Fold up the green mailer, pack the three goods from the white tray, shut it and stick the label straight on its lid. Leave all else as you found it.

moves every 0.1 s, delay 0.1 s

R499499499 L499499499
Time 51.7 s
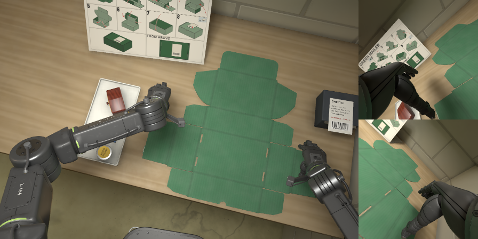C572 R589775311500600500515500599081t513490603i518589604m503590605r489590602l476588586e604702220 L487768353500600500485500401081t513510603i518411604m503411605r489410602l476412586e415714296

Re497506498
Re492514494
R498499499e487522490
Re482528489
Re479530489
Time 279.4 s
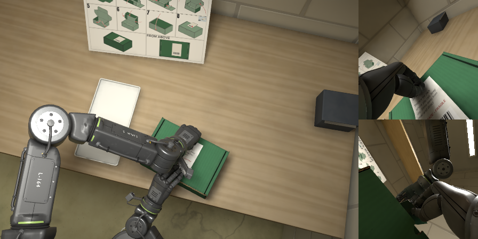C572 R494777308561525575505404528000t513529604i518538604m503537605r489538602l476540592e511795206 L508781326506600507438509422000t512464604i519457606m504458605r489458602l477456592e422712317

L500508500t502487495i498510496m500504498
hold
Ri499492496m501494496
hold
hold
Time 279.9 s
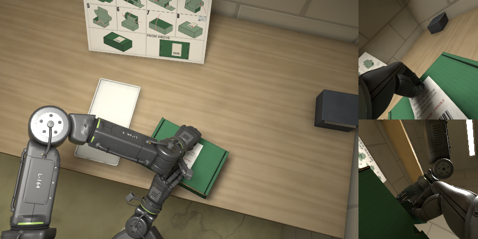C572 R494777308561525575505404528000t513529604i517538604m503537605r489538602l476540592e511795206 L508781326506600507438509422000t511462603i517458606m503459605r489458602l477456592e422712317

hold
Rt501510497i500494498m500496498
Rt500503499i500498499m500499499
Rt500499500i500501500m500501500r500501500
Rt500499500i500501500m500501500r500502500l500502500
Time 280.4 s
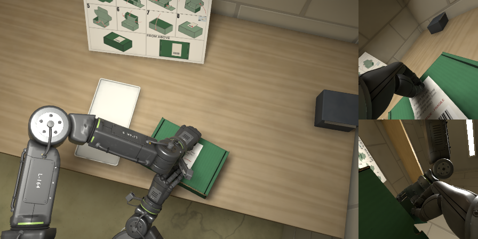C572 R494777308561525575505404528000t513529604i517538604m503538605r489538602l476540592e511795206 L508781326506600507438509422000t511462603i517458606m503459605r489458602l477456592e422712317

Rt500498500i500502500m500502500r500503500l500503500
Rt500498500i500503500m500503500r500503500l499503500
Rt500494500i500509501m501508500r500507500l500506500
Rt499487500i500514501m500516500r500514500l500516500
Rt499487500i501514501
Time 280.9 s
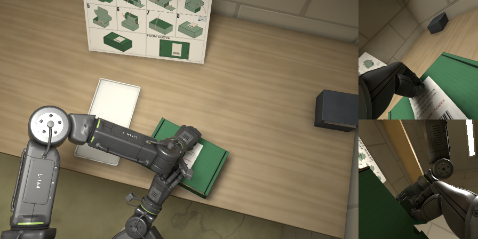C572 R494777307561525575505404528004t514526604i516542604m504542605r489542602l476543592e511795206 L508781326506600507438510422000t511462603i517458606m503459605r489458602l477456592e422712317

Rt499488500i501510501m500511501l500510500
Rt498492500m500505500r500506500l501505499
Rt498492500
Ri500501500
Rl500501500
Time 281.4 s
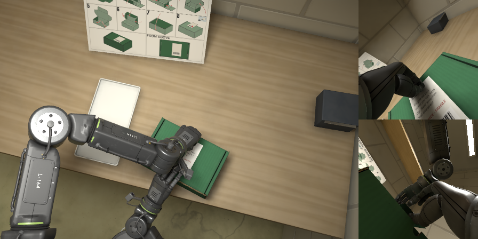C572 R494776308561525575505404528028t514516604i517557606m504557605r489557602l477559592e510795206 L508781326506600507438510422000t511462603i517458606m503459605r489458602l477456592e422712317

Rt498493500
R499502497
R498501495t497493500
R497501493
R496500491
Rt497494500
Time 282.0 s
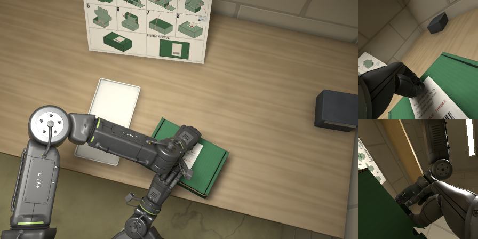C572 R494776307561525575505404528030t514515604i517557606m504557605r489558602l477560592e510795206 L508781326506600507438509422000t511462603i517458605m503459605r489458602l477456592e422712317

Rt498495500
hold
Rt501502500
Rt502503500
Rt502504500
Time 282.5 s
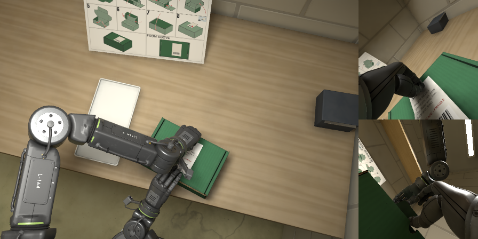C572 R493776305561525575505404528034t510511604i517557606m504557605r489558602l477560592e510795204 L508781326506600507438510422000t511462603i517458606m503459605r489458602l477456592e422712317

Rt502504500
hold
R501501501
Rt500502500
Rt500502500
Rt500502500
hold
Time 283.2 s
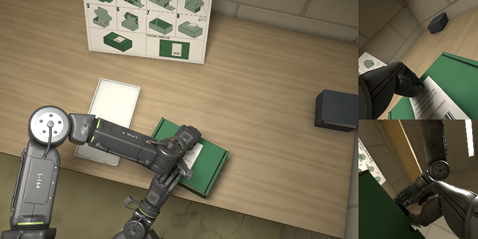C572 R493776305561525575505404528028t513517604i517557606m504557605r489558602l477560592e510795204 L508781326506600507438510422000t511462603i517458606m503459605r489458602l477456592e422712317

Rt500502500
Rt500503500
R497498495t500503500
R492495484
R489493474
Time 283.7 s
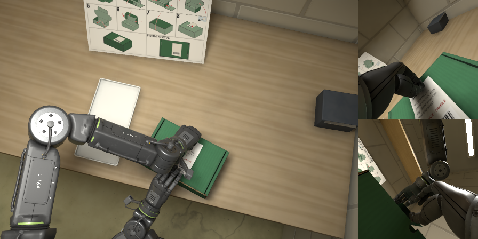C572 R493776305561525575505404528025t513519604i517557606m504557605r489558602l477560592e510795204 L508781326506600507438510422000t511462603i517458606m503459605r489458602l477456592e422712317

R490492467
R494493465
R500495464
R506497464
R512498465
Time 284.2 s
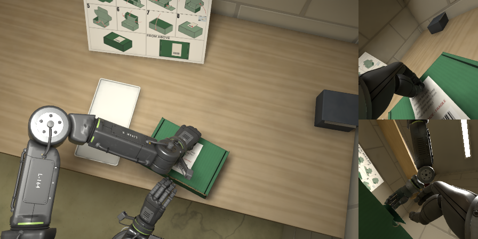C572 R489773292561526575505404529024t513521604i517557606m504557605r489558602l477560592e511794194 L508781326506600507438510422000t511462603i517458606m503459605r489458602l477456592e422712317

R511499472
R508500483
hold
hold
hold
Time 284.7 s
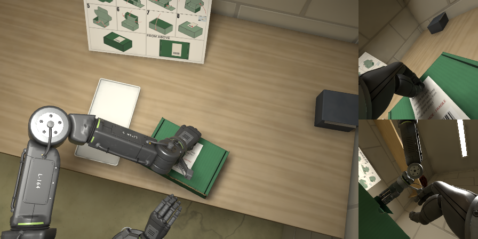C572 R493773281561526575505404529024t513521604i517557606m504557605r489558602l477560592e517792186 L508781326506600507438510422000t511462603i517458606m503459605r489458602l477456592e422712317

L499500500
L498493498
L492492487
L487493476
L487500476e495498500
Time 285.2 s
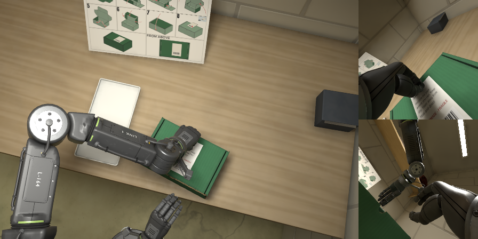C572 R493773282561526575505404529024t513521604i517557606m504557605r489558602l477560592e517793186 L507780325506600507439509422000t511462603i517457606m503459605r489458602l477456592e421711317

R499499498 L492506485
L498510495
L500510499
L500507499
L500506499
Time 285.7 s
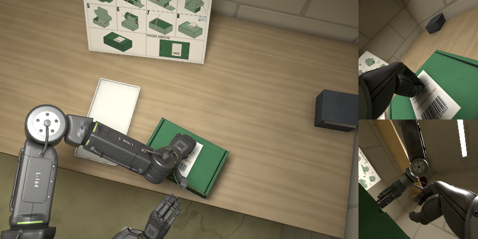C572 R493773281561525575505404528024t513521604i517557606m504557605r489558602l477560592e516792186 L505782320506600507438509422000t511462603i517458606m503459605r489458602l477456592e420712317

hold
L500505499
L500498499
L499492497
L494490488
L488491478
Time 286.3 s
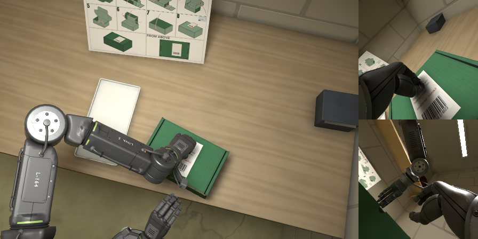C572 R493773282561526575505404529024t513521604i517557606m504557605r489558602l477560592e516793186 L504781320506600507438509422000t511462603i517457606m503459605r489458602l477456592e419711317

L488499478e496498500
L493507487
L498512495
L500512499
L500508499
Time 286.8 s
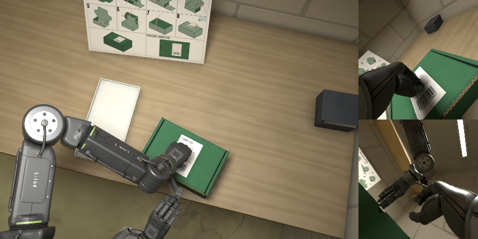C572 R493773282561526575505404529024t513521604i517557606m504557605r489558602l477560592e516793186 L501782314506600507438509422000t511462603i517458606m503459605r489458602l477456592e418711317

hold
hold
L500505499
L500498499
L499491497
L493489487
